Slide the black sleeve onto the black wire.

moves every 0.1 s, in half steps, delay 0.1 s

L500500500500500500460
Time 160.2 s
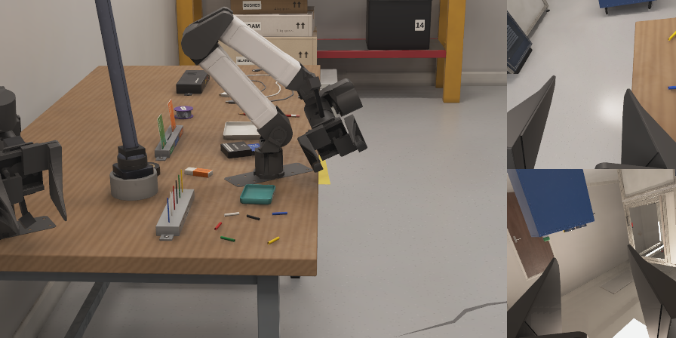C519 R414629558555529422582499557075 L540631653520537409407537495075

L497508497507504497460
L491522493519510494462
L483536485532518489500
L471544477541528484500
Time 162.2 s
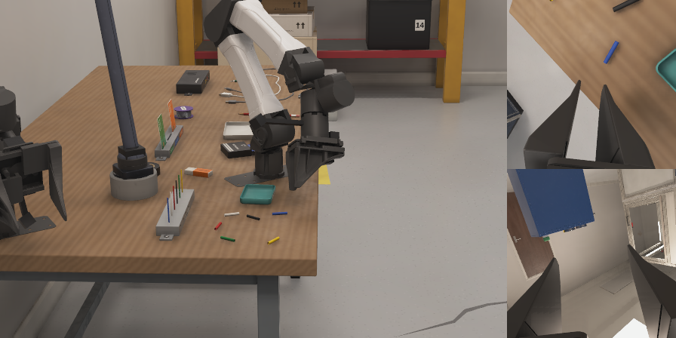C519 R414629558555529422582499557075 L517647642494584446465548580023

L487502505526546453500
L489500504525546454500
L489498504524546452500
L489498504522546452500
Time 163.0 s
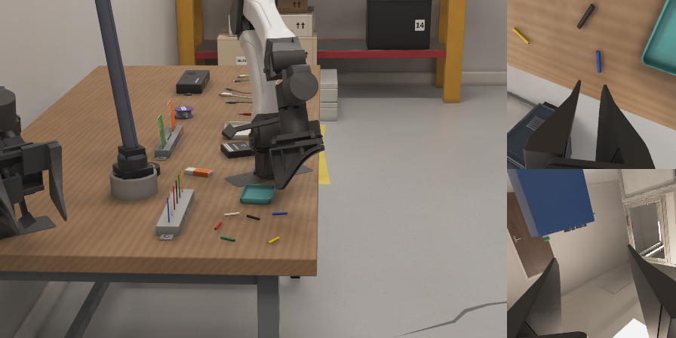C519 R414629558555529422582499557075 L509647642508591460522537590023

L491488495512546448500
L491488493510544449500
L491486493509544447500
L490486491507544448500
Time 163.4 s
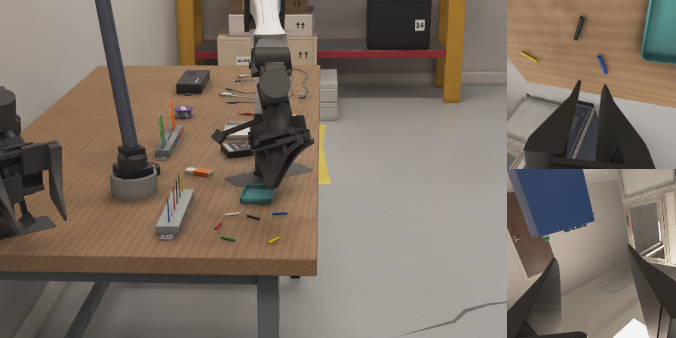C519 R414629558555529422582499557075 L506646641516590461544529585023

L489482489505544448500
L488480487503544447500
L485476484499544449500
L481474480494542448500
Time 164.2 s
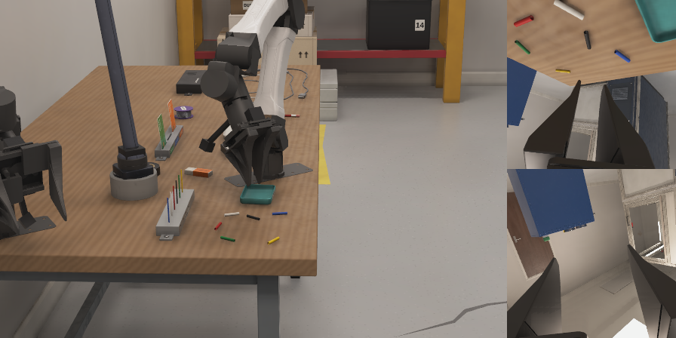C519 R414629558555529422582499557075 L497643639531581450582504557023

L481478480491516484500
L486480482
L491484484493508492500
hold
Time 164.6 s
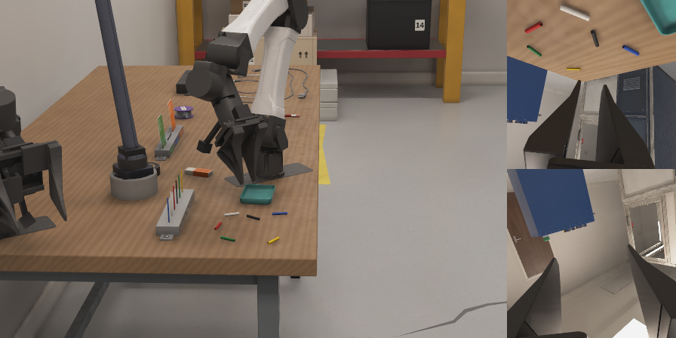C519 R414629558555529422582499557075 L495642638532579447585500552023

L496486484
hold
hold
L493500481497502503500
L488522477501502514500
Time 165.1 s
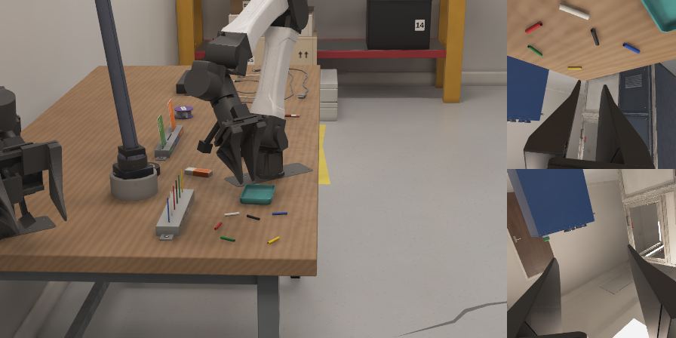C519 R414629558555529422582499557075 L495642638533578447586499551023

L492540469503502518500
L497558465504500520500
L503572469505498517500
L504580477
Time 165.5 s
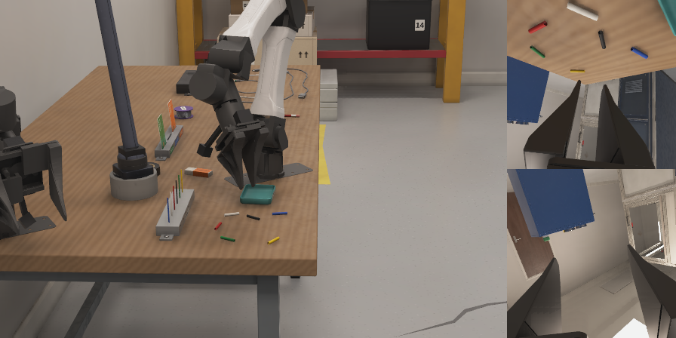C519 R414629558555529422582499557075 L496646635530580449585503553023

L503576486504500509500
L501568493502502506500
L502556499501502504500
L501546502503502503500
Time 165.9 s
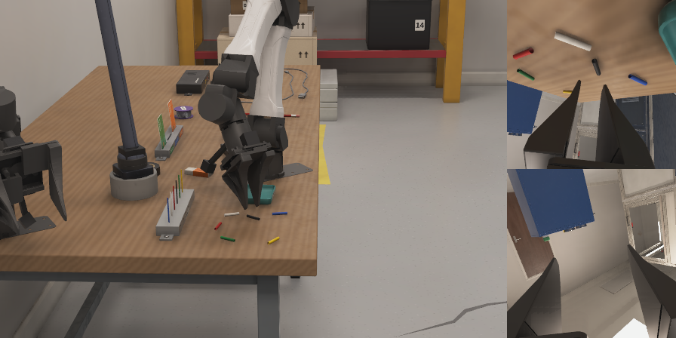C519 R414629558555529422582499557075 L497656634528583452584503554023

L501536504
L500526504
L500520504503502501500
hold
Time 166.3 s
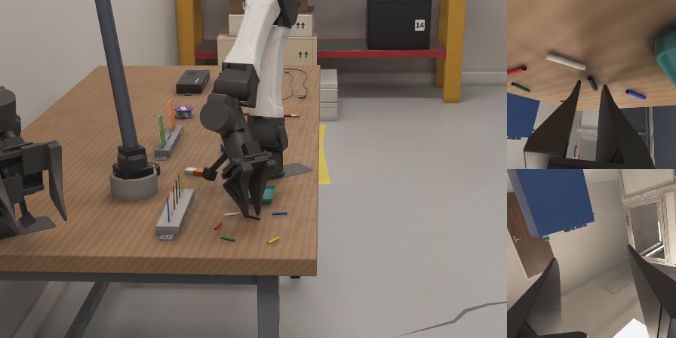C519 R414629558555529422582499557075 L497659635528583452584503554023

hold
L499512503503500501496
hold
L500512504503500501496
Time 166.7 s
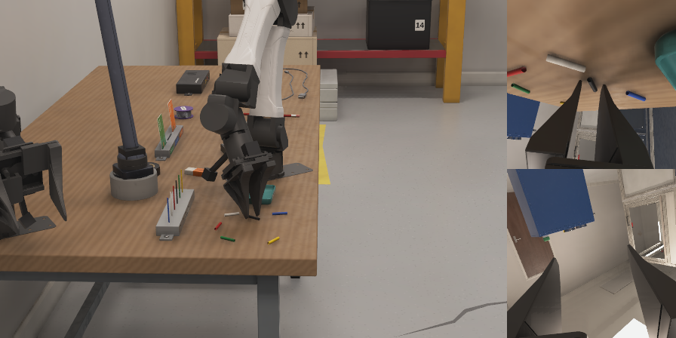C519 R414629558555529422582499557075 L497659635528583452584503554019

L500512504503500501496
L500512506504500499496
L500512506504500500496
L500512506504500500496
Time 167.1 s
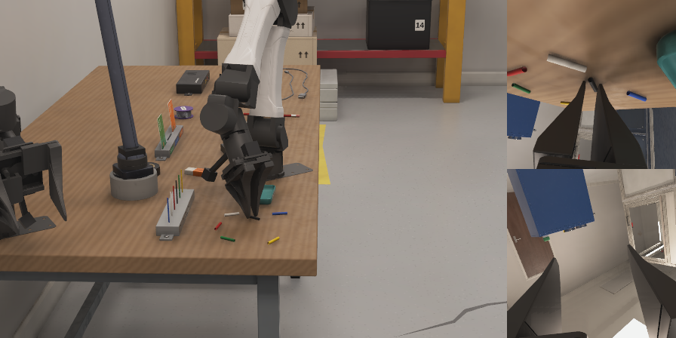C519 R414629558555529422582499557075 L497659635528583452584503554012

L502512506504500500497
L500512506504500500497
hold
L500512506504500500497
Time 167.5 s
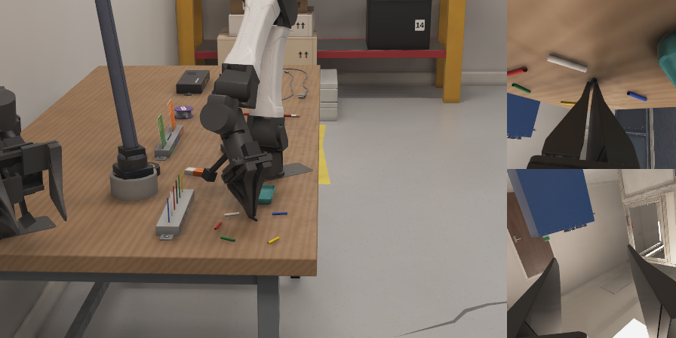C519 R414629558555529422582499557075 L497659634528583452584503554005

hold
hold
L500512506504500500506
hold
hold
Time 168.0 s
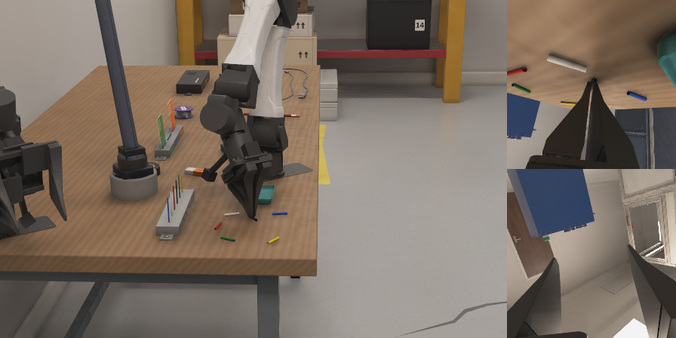C519 R414629558555529422582499557075 L497659634528583452584503554004

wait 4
L489484511508498510500
L478458515512496519500
L468432523520494529500
L460412529528490538500
L456416535535486544500
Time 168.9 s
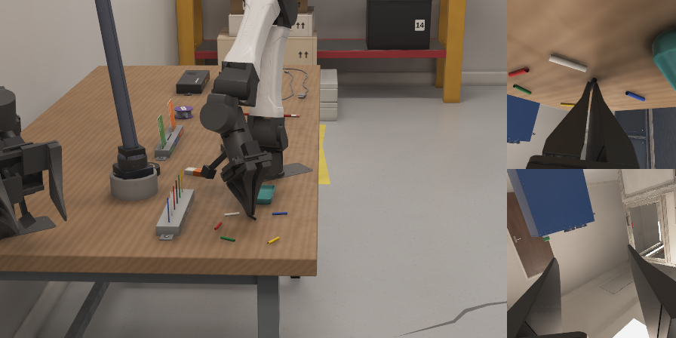C519 R414629558555529422582499557075 L495656636524586456584504555004

L455440550542484546500
L455466565549484547500
L454484572552484548500
L449492566550482551500
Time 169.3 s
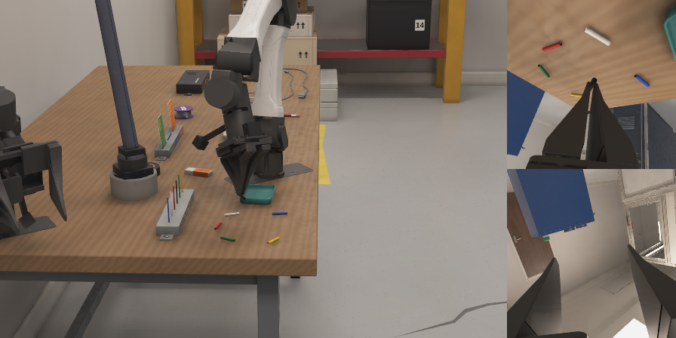C519 R414629558555529422582499557075 L491647638511594466579513560004

L448490553546480551500
L445486541540478553500
L445484530538478552500
L446482526536476552500
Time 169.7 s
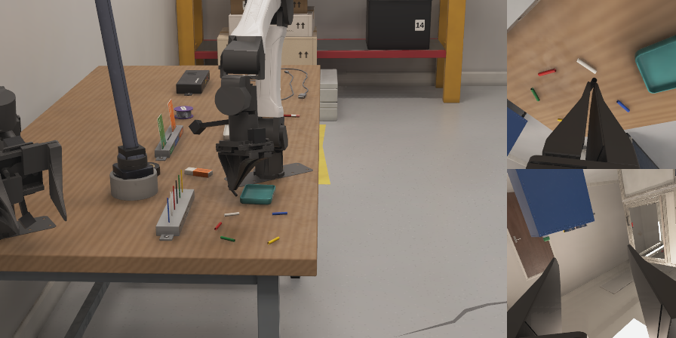C519 R414629558555529422582499557075 L486647644497599484573514567004

L448480521536474552500
L448476514533472551500
L449474512533472551500
L448470506532470552500
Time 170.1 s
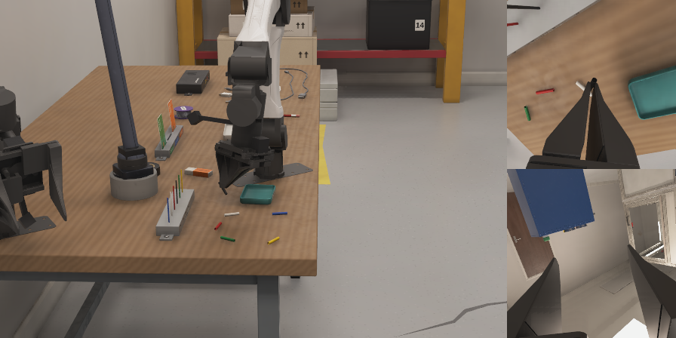C519 R414629558555529422582499557075 L481646648479598497563516576004

L449468501532470552500
L452468498533468551500
L454468497533468551500
L457468496535466551500
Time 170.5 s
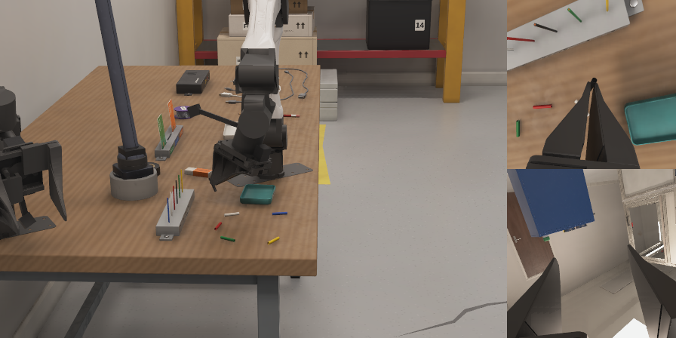C519 R414629558555529422582499557075 L476644649458590508549515586004

L459468495535464551500
L461468490535464549500
L462470485535464549500
L464472480533464549500
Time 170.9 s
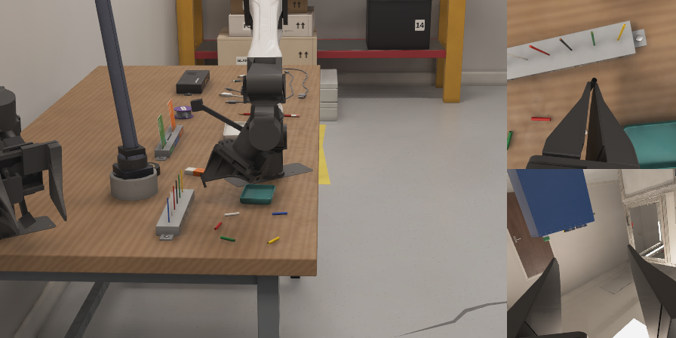C519 R414629558555529422582499557075 L472641648441580511534512593004

L468476474528466549500
L473482474524468544500
L477486475521474537500
L480494482518480529500
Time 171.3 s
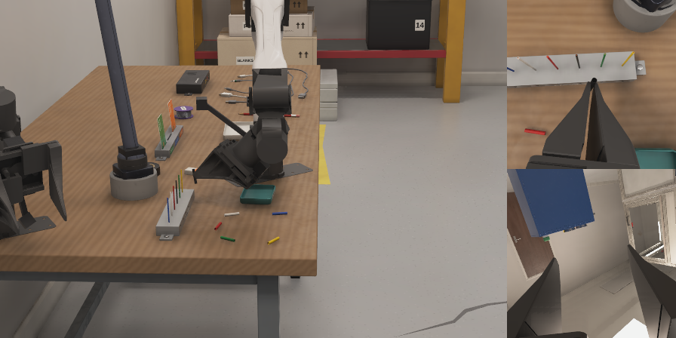C519 R414629558555529422582499557075 L468638646428568512522506597004

L485498489515484522500
L489500494513488516500
L492502497
L495502498
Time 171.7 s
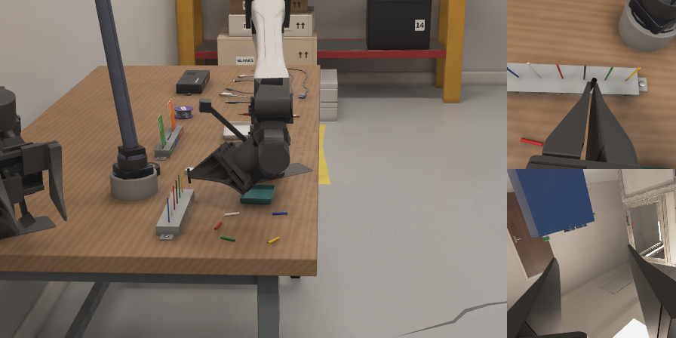C519 R414629558555529422582499557075 L466638644421560511515501599004

hold
hold
hold
L490484491507492508500
L484468481511488511500
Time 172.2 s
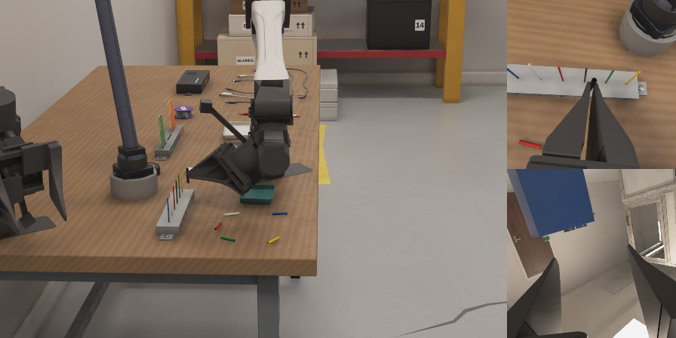C519 R414629558555529422582499557075 L466637644420559511513500599004

L475466480511488511500
L469470482510490509500
L465478488
L468484496502496506500
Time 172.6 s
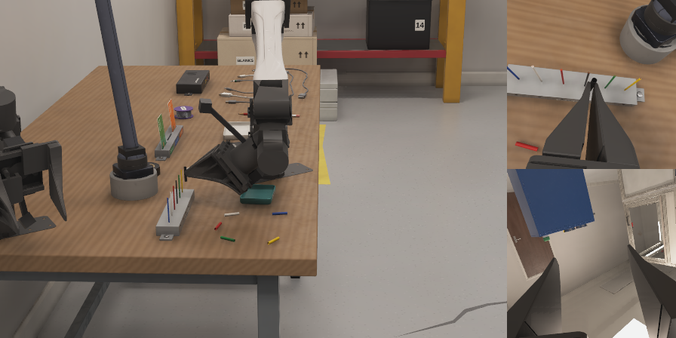C519 R414629558555529422582499557075 L464636643418556511510495599004

L473486498500498504500
L481490501
L486492503500500504500
hold
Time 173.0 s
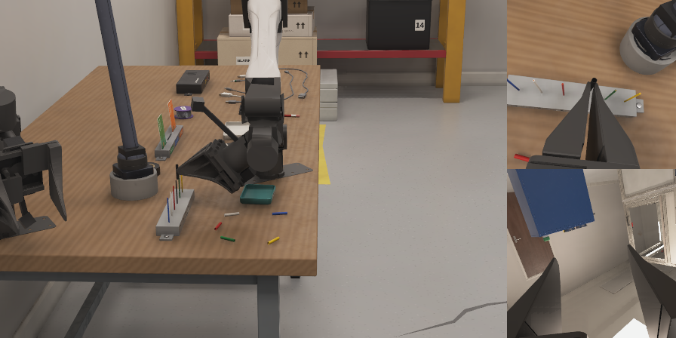C519 R414629558555529422582499557075 L461635643418555512510493599004

hold
hold
L494492502500500506500
L496490501502500506500
hold
L496490501
L496490501502500506500
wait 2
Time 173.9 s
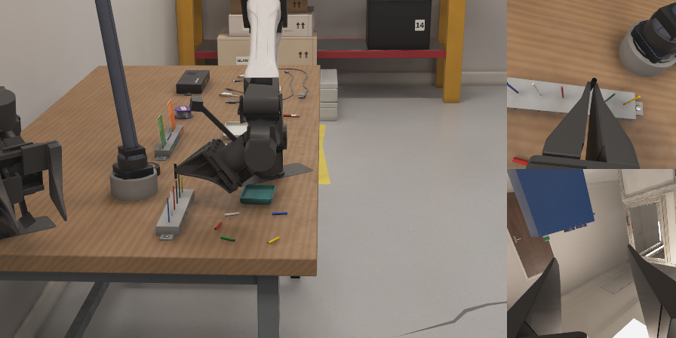C519 R414629558555529422582499557075 L460634643417555512510492599004

L498502501503500503500
L501512502506500500500
L501518502508500499500
L501520502511500500500
L500520504511500500500
L500518504511502500500
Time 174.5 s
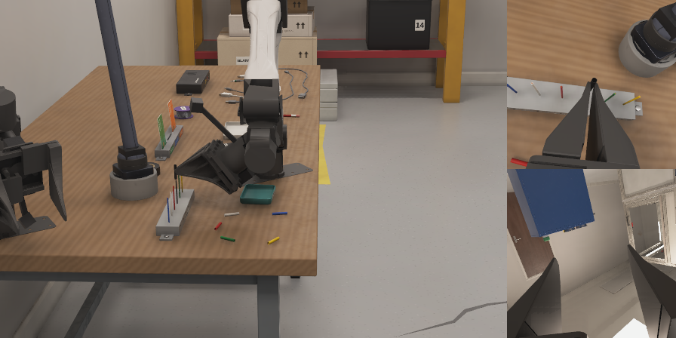C519 R414629558555529422582499557075 L460636643417554513510490599004

L499514503
L499512503
hold
hold
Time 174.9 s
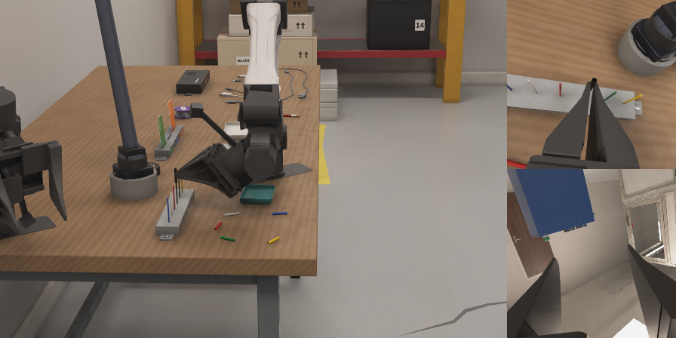C519 R414629558555529422582499557075 L460637643417554515510488599004

L500518500495504498500
L499532498487506494500
L499540498484506493500
L497548499484504493500
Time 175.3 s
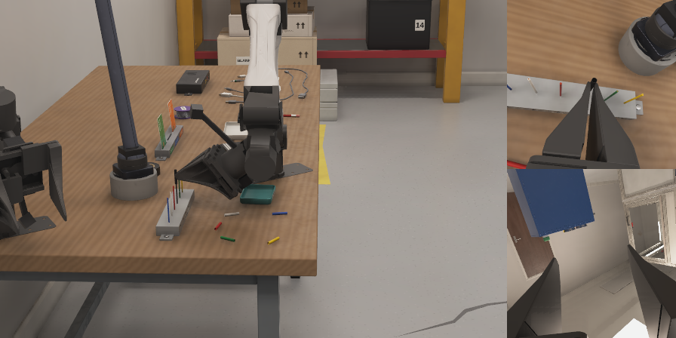C519 R414629558555529422582499557075 L460638643417555514510490599004

L497550503491502493500
L496550506498498494500
L497546508
L497540510505496496500
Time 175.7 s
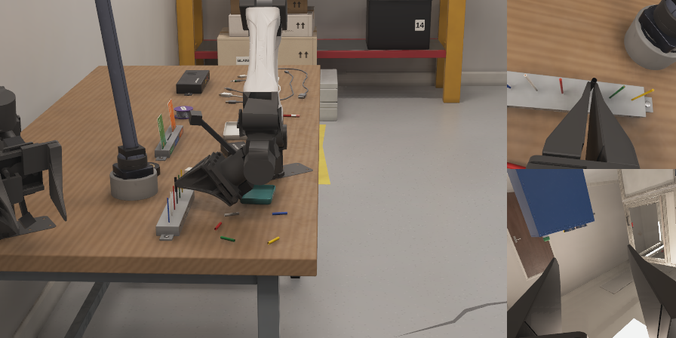C519 R414629558555529422582499557075 L460642643418556513511493599004

L497534510506498498500
L498528512507498497500
hold
hold
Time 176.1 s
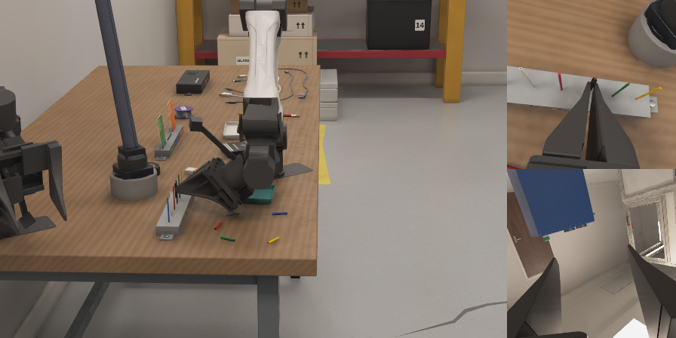C519 R414629558555529422582499557075 L460645643418556511509493599004

hold
hold
L498514512506502498510
hold
hold
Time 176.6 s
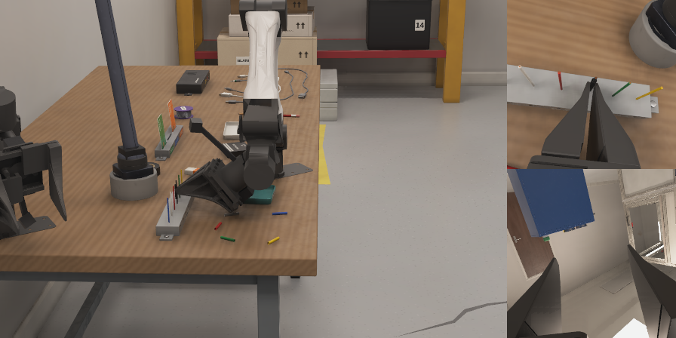C519 R414629558555529422582499557075 L460646643418556511509493599014

hold
L500510511
L513506510505504496500
L528498510503508492500
L547488509
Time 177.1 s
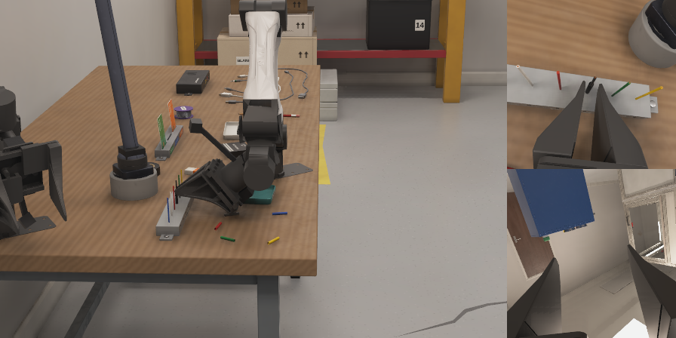C519 R414629558555529422582499557075 L460646644418556512509492599014

L566472504503508492531
L584442499500508496500
L595416501502508499500
L590406503501506502500
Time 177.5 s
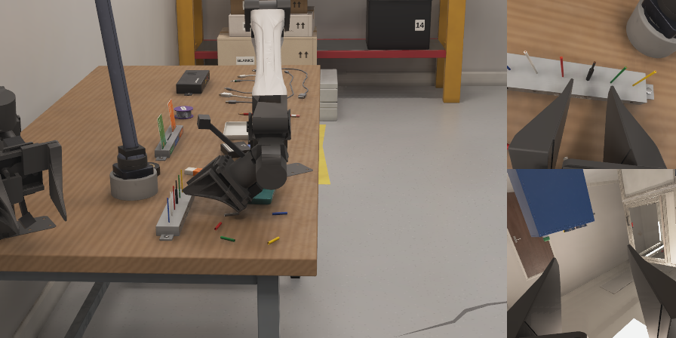C519 R414629558555529422582499557075 L468642642420559511508493599045

L576408506501504504500
L551428514503504503500
hold
hold
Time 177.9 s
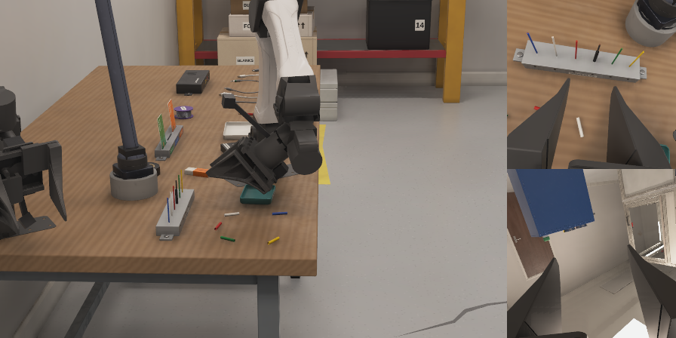C519 R414629558555529422582499557075 L478632640419558509507495600045

hold
hold
hold
hold
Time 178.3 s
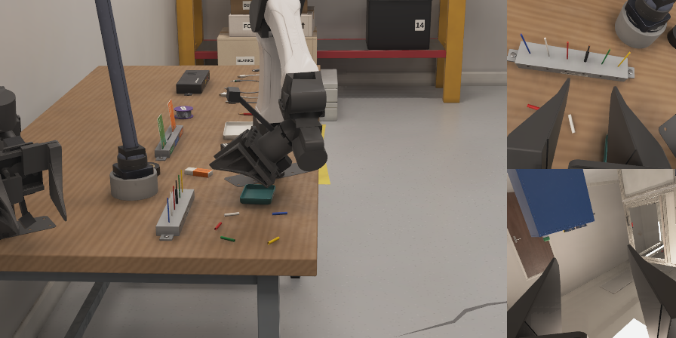C519 R414629558555529422582499557075 L479630642418557511509492599045

L504492500
hold
hold
hold
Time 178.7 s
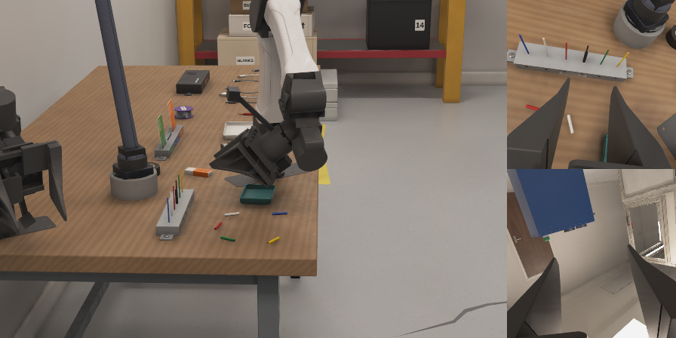C519 R414629558555529422582499557075 L479630642418557512509492599045

hold
hold
hold
hold
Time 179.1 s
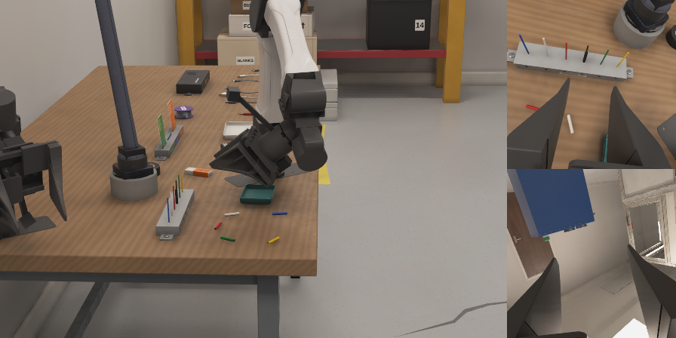C519 R414629558555529422582499557075 L479630642418557512509492599045

done
